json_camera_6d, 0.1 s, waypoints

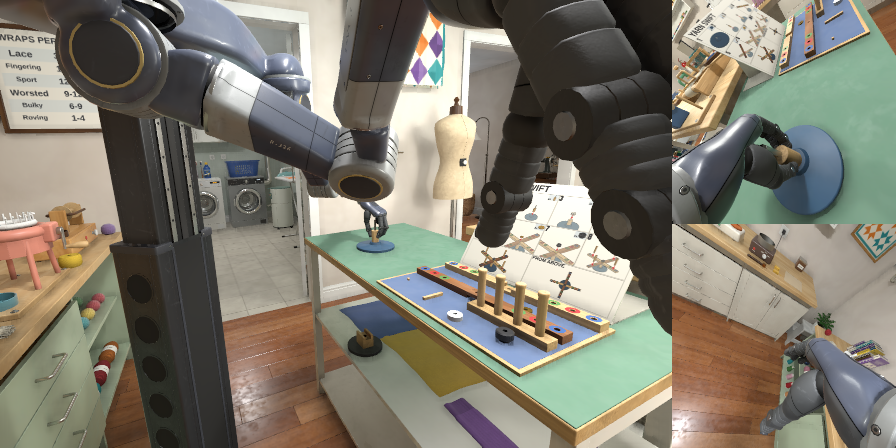R 93 13 115, 6 97 22, 15 21 -97, 96, tips 15 -12 123, 21 106 124, 4 106 125, -13 107 122, -28 104 102. L 153 39 1252, 4 98 22, -80 -10 60, 19, tips 19 -30 125, 23 -65 126, 6 -64 125, -10 -43 56, -22 -42 51. Base. Camera 375, -4 -97 -22
{"right": {"position": [0.093, 0.013, 0.115], "rotation": [0.987, -0.090, 0.130, 0.147, 0.214, -0.966], "gripper": 0.096, "thumb": [0.015, -0.012, 0.123], "index": [0.021, 0.106, 0.124], "middle": [0.004, 0.106, 0.125], "ring": [-0.013, 0.107, 0.122], "little": [-0.028, 0.104, 0.102]}, "left": {"position": [0.153, 0.039, 1.252], "rotation": [-0.603, 0.196, -0.773, -0.797, -0.099, 0.596], "gripper": 0.019, "thumb": [0.019, -0.030, 0.125], "index": [0.023, -0.065, 0.126], "middle": [0.006, -0.064, 0.125], "ring": [-0.010, -0.043, 0.056], "little": [-0.022, -0.042, 0.051]}, "base": [0.000, 0.000, 0.000]}

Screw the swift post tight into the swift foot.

{"right": {"position": [0.093, 0.013, 0.115], "rotation": [0.987, -0.091, 0.129, 0.146, 0.214, -0.966], "gripper": 0.096, "thumb": [0.015, -0.012, 0.123], "index": [0.021, 0.106, 0.124], "middle": [0.004, 0.106, 0.125], "ring": [-0.013, 0.107, 0.122], "little": [-0.028, 0.104, 0.102]}, "left": {"position": [0.154, 0.038, 1.252], "rotation": [-0.733, 0.173, -0.658, -0.680, -0.132, 0.722], "gripper": 0.005, "thumb": [0.009, -0.055, 0.115], "index": [0.022, -0.050, 0.121], "middle": [0.006, -0.053, 0.120], "ring": [-0.011, -0.043, 0.056], "little": [-0.021, -0.042, 0.051]}, "base": [0.000, 0.000, 0.000]}
